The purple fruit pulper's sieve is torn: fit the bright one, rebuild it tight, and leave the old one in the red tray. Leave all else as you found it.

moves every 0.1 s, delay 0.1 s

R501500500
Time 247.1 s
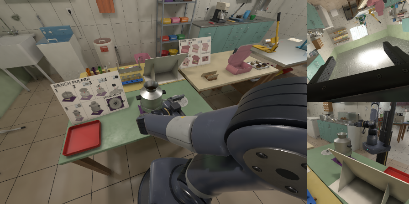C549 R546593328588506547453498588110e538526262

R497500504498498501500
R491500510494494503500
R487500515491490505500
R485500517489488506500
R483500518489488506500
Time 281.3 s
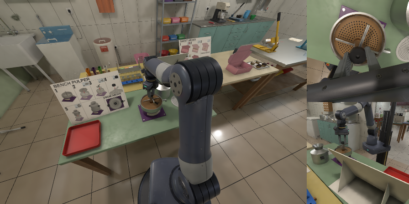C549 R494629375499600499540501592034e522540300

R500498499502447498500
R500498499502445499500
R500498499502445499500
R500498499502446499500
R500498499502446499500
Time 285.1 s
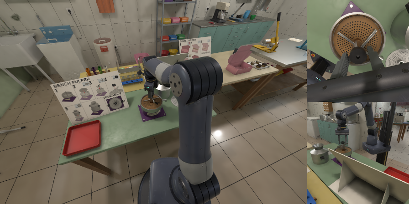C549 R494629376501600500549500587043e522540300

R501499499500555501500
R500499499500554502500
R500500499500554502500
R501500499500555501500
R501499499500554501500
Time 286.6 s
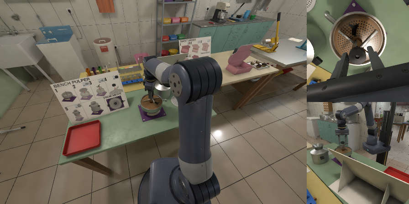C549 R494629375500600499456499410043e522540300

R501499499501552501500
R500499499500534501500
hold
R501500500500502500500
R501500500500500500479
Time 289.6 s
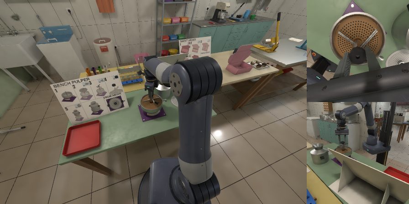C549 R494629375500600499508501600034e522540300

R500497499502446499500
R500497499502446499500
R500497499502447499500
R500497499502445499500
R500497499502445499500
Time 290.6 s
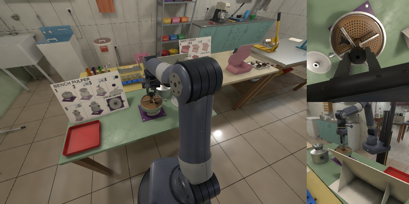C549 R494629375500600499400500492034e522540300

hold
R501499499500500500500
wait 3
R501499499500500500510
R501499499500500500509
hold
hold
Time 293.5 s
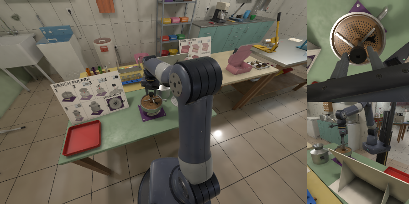C549 R494628375500600499590500457043e522540300

R501499499500554501500
R500500499500554501500
R500500499500555501500
R501500499500555501500
R501499499500554501500
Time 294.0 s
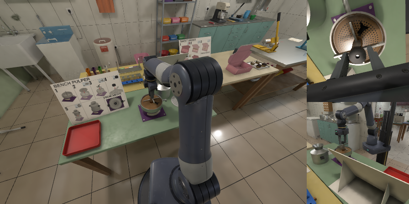C549 R494629375500600500509500400043e522540300

R501499500500554501500
R501499500500554501500
R501500499500553501500
R501499499500548501500
R500499499500528500500
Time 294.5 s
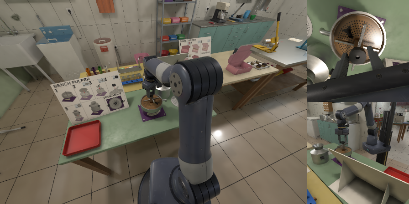C549 R494629375500600500422500437043e522539300

hold
hold
R501499499500499500479
hold
hold
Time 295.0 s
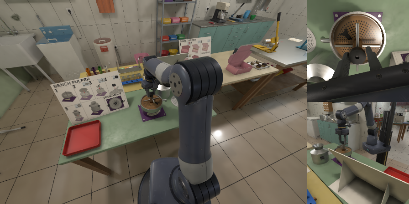C549 R494629376500600500418500443034e522540300

R500499499
R500499499500493500500
R500499499500473500500
R500499499500454500500
R500499499500447499500
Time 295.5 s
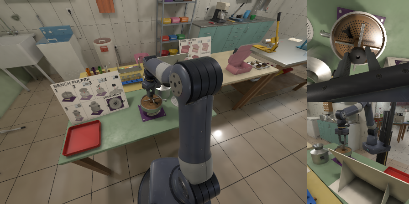C549 R494629376500600500444500417034e522540300

R500499499500445499500
R500498499501445499500
R500498499501445499500
R500498499501446498500
R500498499501446498500
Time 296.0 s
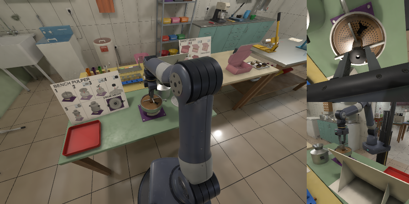C549 R494628375500600499543499410034e522540300

R500498499501445499500
R500498499501444499500
R500497499501445499500
R500497499501445499500
R501498499500446499500
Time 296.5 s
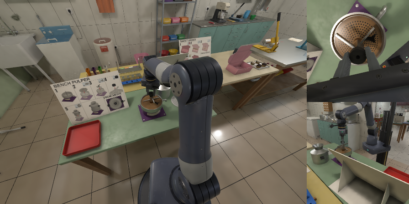C549 R494628375500600500600500492034e522539300

R501499499500446499500
R501499499500446499500
R501499499500446499500
R500499499500445499500
R500499499500453500500
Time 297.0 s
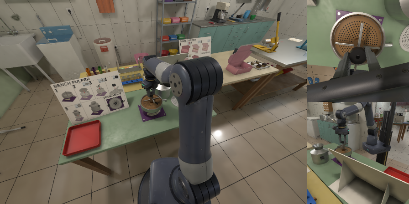C549 R494628375501600500559500581034e522539300

R501499499500472500500
hold
hold
R501491499
R501484499
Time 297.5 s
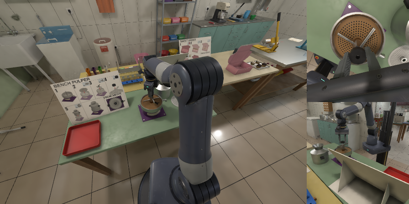C549 R494627375500600500537500593034e522539299

R505482498500501500500
R512485496500503500500
R526491492500506500500
R540499487500508500500
R548509484500509500500
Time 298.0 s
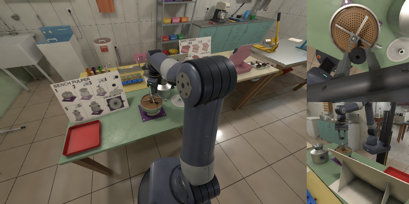C549 R505621372500600500545500589034e528536293

R548517484500510500500
R547524485500510500500
R545529486500510499500
R541534488500510499500
R535538490500510500500
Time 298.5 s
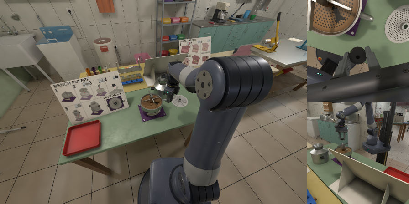C549 R529635365500600500561500579034e535534290

R530542491500510500500
R526546492500510499500
R520549494501509499500
R515550495501509500500
R508544497500509500500
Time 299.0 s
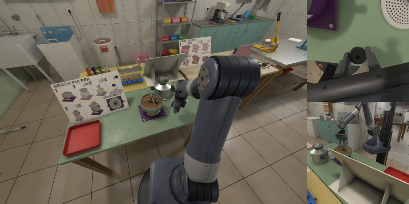C549 R542661361500600500574500567034e539539302

R504537499500507500500
R502525500
R501513499500501500500
R500504499
hold
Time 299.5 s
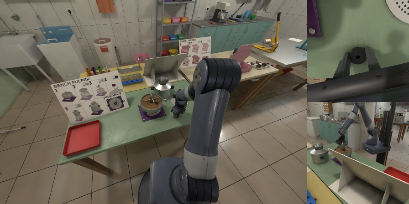C548 R545670363500600500579500562034e542542312

R500504499500500500500
hold
R500503499500500500512
R500502499
R501500499
hold
R499499499
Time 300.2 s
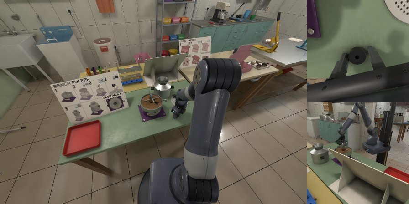C549 R543672360500600500579500561045e540544310

hold
hold
hold
hold
R500484499501501500500
R500467499502502501500
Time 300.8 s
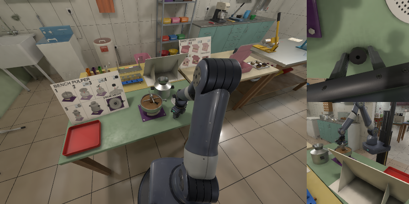C549 R543670360500600500579500561046e540543308

R498455500504503502500
R495451501506505503500
R490450502507506504500
R485451503507507504497
R479453505507507504500
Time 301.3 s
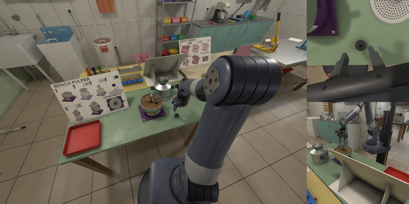C549 R541641363495599512584498554043e542531288

R473456506507506505500
R466463508506506505500
R461468509507506504500
R456476510507506504500
R453484510507506504500
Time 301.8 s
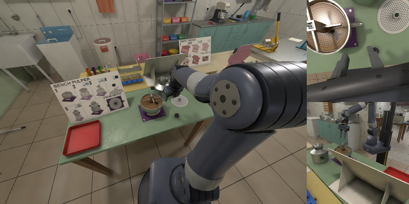C549 R519624367491596525591498542043e535529276

R450492512507506505500
R452499511506506505500
R461506509506505504500
R474510506505503503500
R487507502502502502500
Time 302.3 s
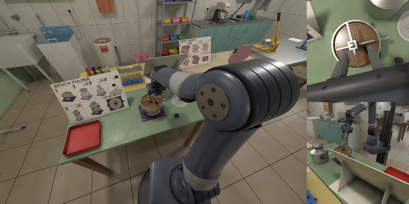C549 R496625372488592537595499532043e530530279

hold
R501500500
hold
hold
hold
R500509503
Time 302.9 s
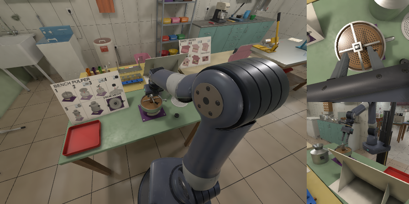C549 R495625372488592537595500531043e529531280

R499518507501501500500
R498521509
R498518508500501500500
R499515506
R499512505
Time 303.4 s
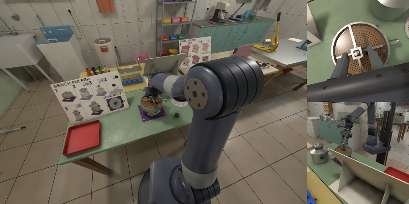C549 R495635376489592538595500530043e526533287

R500506502
hold
hold
R500499500500500500469
hold
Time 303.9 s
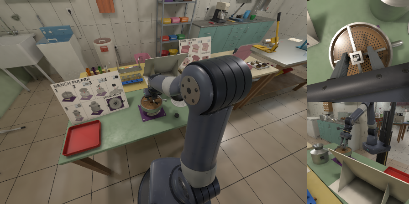C549 R494637377489592538595500530043e526534289

hold
R501500499
hold
hold
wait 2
R502489499
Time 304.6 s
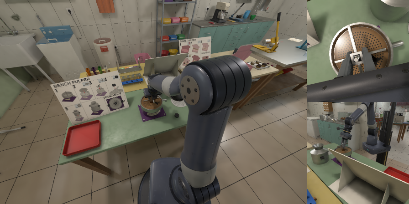C549 R494637377488592538595500530022e526534289

R502479499
R501473499
R501473499
R501472499
R501472498
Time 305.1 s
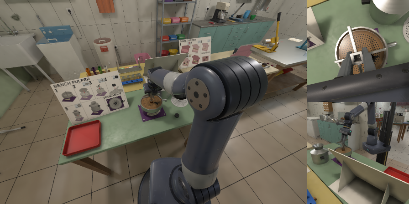C549 R494624377489592537595500530022e528532283

R499474497500499500500
R494475493500497500500
R484480483500495500500
R474487473500494501500
R468497467500493501500
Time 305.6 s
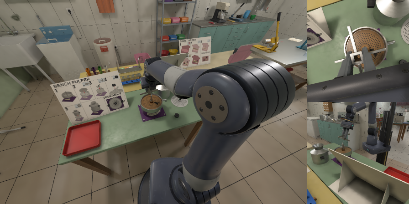C549 R487613370486592537593500536022e529530275

R466506465500492500500
R465514465500491500500
R467520466500491501500
R469527468500492501500
R472531472500492501500
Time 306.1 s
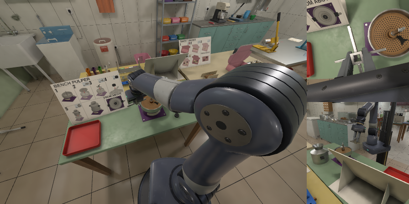C548 R469622352481592535587499550022e527529271

R474536475500491500500
R478540478500491500500
R482544481499492501500
R486547485499492501500
R489548489500492500500
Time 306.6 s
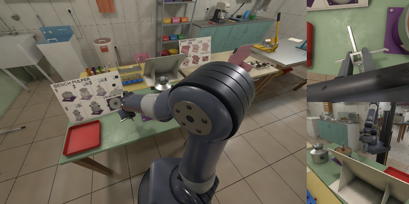C549 R460644341475592530577500564022e520531279

R492548492500492500500
R496543495500493500500
R500535498500494500500
R501522499
R501512500
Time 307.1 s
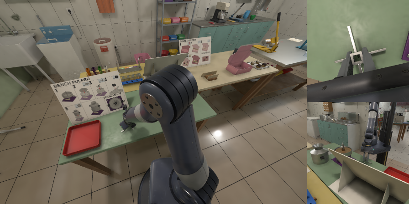C549 R455667338472592528570500572022e505540290

hold
R502501499
R502501499500500500500
hold
hold
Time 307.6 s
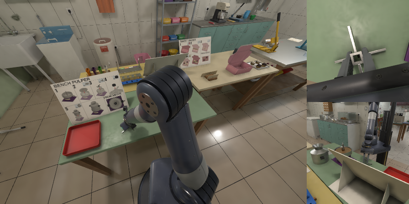C548 R454667338472592528570500572022e504541290

R501501499500500500520
R501500499
hold
R501498500
hold
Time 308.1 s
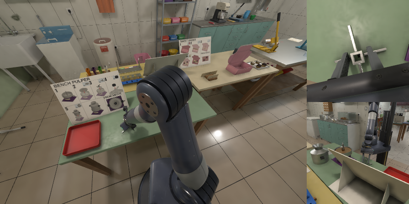C548 R454667338472592528570500572042e504541290

hold
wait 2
R501485500
R502470500
R507463503500503500500
R513462508500506500500
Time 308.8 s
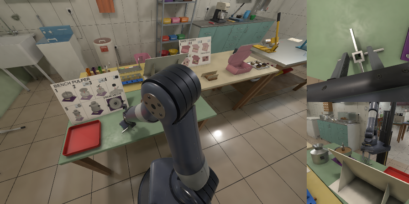C549 R455659338472592528570500571042e510536284

R521460515501508500500
R528461521501510500503
R533463524501510501500
R535465525501510501500
R536468526501510500500
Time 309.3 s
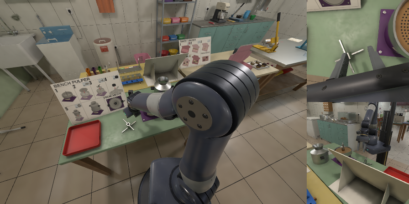C549 R471636349476591533581500559045e528528276

R537470527501510500500
R539472529501511500500
R539477529501510500500
R536486527501509500500
R533495524501508500500
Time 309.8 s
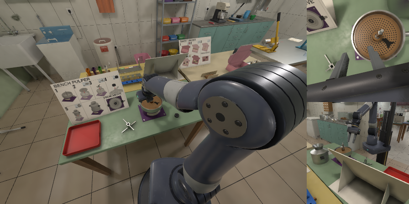C549 R491622364481590538590500543045e534527274

R523506516500507500500
R511512508500505500500
R504509503
R502503501
hold
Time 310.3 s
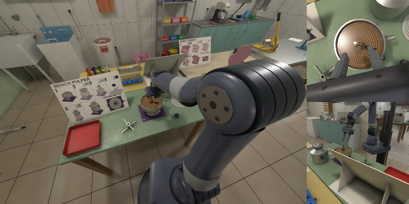C549 R497626370485590540594500534045e531530277

hold
R497510508
R494520515
R495525515
R497524509
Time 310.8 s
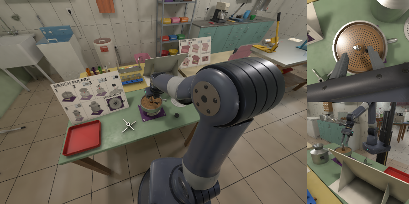C549 R498631375485590540594500535045e531531285

R499521504501500500500
R500519500
R501517499
R501515500
R501508500
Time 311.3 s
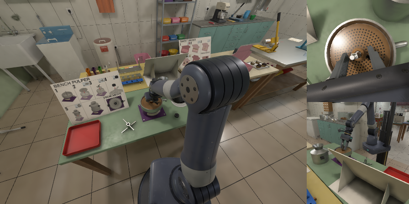C549 R494644376486590541594500534045e525535291

hold
hold
R500499499500500500470
hold
hold
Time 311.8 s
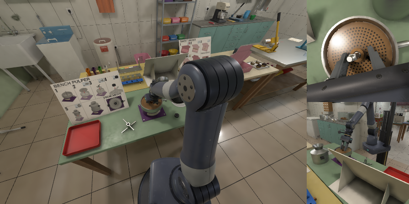C549 R494645376486590541594500534039e525535292

hold
hold
hold
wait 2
R501488499
R501477499
